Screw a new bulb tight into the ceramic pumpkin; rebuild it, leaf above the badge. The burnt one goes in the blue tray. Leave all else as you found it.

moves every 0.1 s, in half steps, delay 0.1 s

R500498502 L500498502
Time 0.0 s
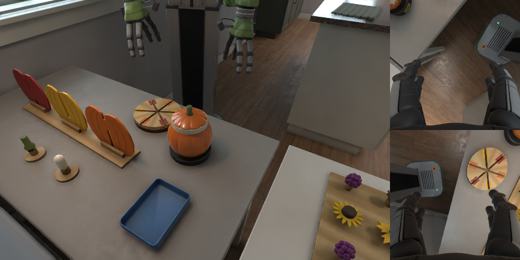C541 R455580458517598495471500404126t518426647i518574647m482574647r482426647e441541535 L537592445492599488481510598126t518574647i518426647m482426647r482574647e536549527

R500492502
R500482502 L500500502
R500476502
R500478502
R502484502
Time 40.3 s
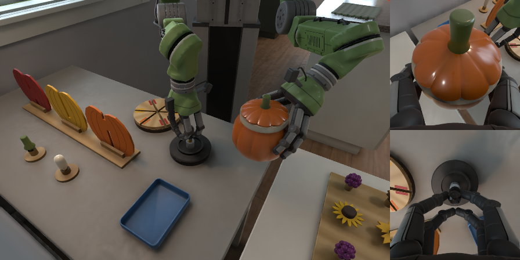C541 R492611372500600500563500423019t518483646i518518646m482506642r482495641e481555449 L539590349435572477467500594122t519570647i518432647m482433647r482568647e578552440

R510496495500422500500m500487494r500513494 Li503547502m503537503r503452502
R514496496498400499500 Li503548502m503537503r503452502
R516498497498390499500i500475489 Li503548501m503537502r503452501
R517498499500388500500 Li503548501m503537502r503452501
R518496504500386500500 Li503548502m503537503r503452502
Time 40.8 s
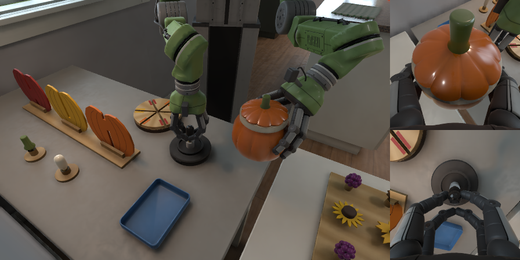C541 R495611371500600500600500506019t518483646i518517646m482506642r482495642e482554447 L539590349435572477467500594122t519570647i518432647m482433647r482568647e578552440

R517496507500386500500 Li503547502m503537502r503452501
R515498511500388500500 Li503548501m503537502r503452501
R514498515500386500500 Li503548501m503537502r503452501
R512496516501386498500 Li503548502m503537503r503452502
R509496518501388498500 Li503547502m503537502r503452501
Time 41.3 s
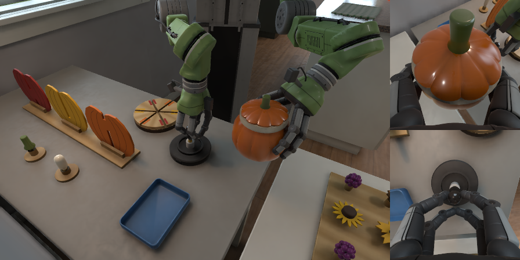C541 R499611373500600500544500590019t518482646i518517646m482506642r482495642e483552449 L539590349435572477467500594122t519570647i518432647m482434647r482568647e578552440

R504498520501388498500 Li503548501m503537502r503452501
R502498521500388500500 Li503548501m503537502r503451501
R498498520500388500500 Li503548502m503537503r503451502
R494498519500386500500 Li503547502m503537503r503451502
R490498518500386500500 Li503548501m503537502r503451501
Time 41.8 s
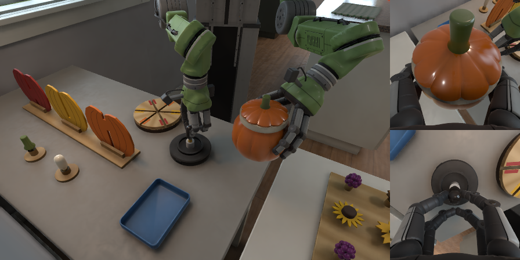C541 R499611378500600500443500582019t518483646i518517646m482506642r482495642e482550453 L539590349435572477467500594122t519570647i518432647m482433647r482568647e578552440

R489498515500388500500 Li503548502m503537502r503451501
R486498512501388498500 Li503548502m503537502r503451501
R484498510501388498500 Li503548501m503537502r503451501
R484496505500386500500 Li503548501m503537502r503451501
R484494503500388500500 Li503548501m503537502r503451501
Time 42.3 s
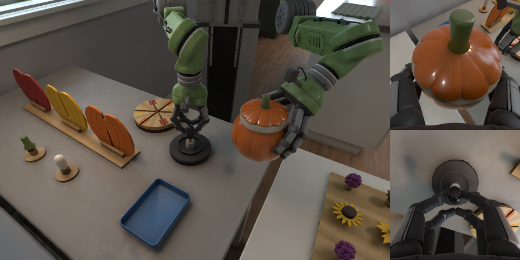C541 R495611379500600500400500491019t518483646i518518646m482506642r482495642e481547456 L539590349435572477467500594122t519570647i518432647m482433647r482568647e578552440

R487492502500406500500 Li503548502m503537502r503451501
R489494501500430500500 Li503548502m503537502r503451501
R494496498500460500500 Li503548501m503537502r503451501
R496498499 Li503548501m503537502r503451501
Li503548501m503537502r503451501
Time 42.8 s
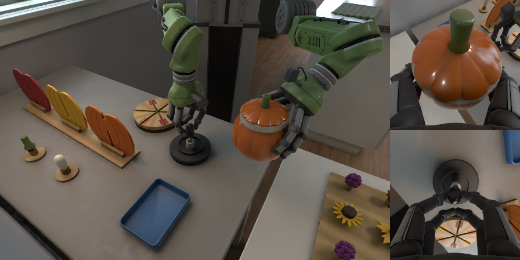C541 R493610379500600500419500441019t518483646i518518646m482506642r482495642e481545455 L540590349435572477467500594122t519570647i518432647m482433647r482568647e578552440

R499498502500500500500 Li503548502m503537502r503451501
Li503548502m503537502r503451501
Rt500517493i500476489m500488494r500512494 Li503548501m503537502r503451501
R499482502497504501500t500514494i500480491m500492496r500508496 Li503548501m503537502r503451501
R498462499496510501500t500512495i500482493m500494497r500506497 Li503548502m503537502r503451501
R495458490491534501500t500511496i500484494m500496498r500504498 Li503548502m503537502r503451501
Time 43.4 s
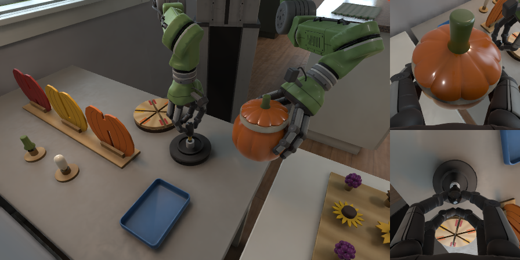C541 R492606378500600499417499444019t518483646i518518646m482507642r482495642e480544456 L539590349435572477467500594122t519570647i518432647m482433647r482568647e578552440

R493468477484562503500t500510496i500485495m500497499r500503499 Li503548502m503537502r503451501
R491480468477582501500i500486495r500503499 Li503548501m503537502r503451501
R489488463471592497500t500509497i500487496m500498500r500502500 Li503548501m503537502r503451501
R489492463471596493500 Li503548502m503537502r503451501
R489492463472598489500r500502499 Li503548502m503537502r503451501
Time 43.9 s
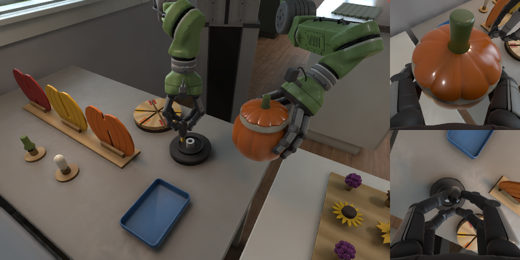C541 R490601369493598480401496515020t518482646i518518647m482508643r482494643e480548457 L539590349435572477467500594122t519570647i518432647m482433647r482568647e578552440

R489494463472596483500i500488495m500498499 Li503548502m503537502r503451501
R489494463473596479500 Li503548501m503537502r503451501
R487496462476596476500r500501500 Li503548501m503536502r503451501
R487498460479594474500t500508497 Li503548502m503536502r503451501
R489500461482592471500i500488496 Li503548502m503536502r503451501
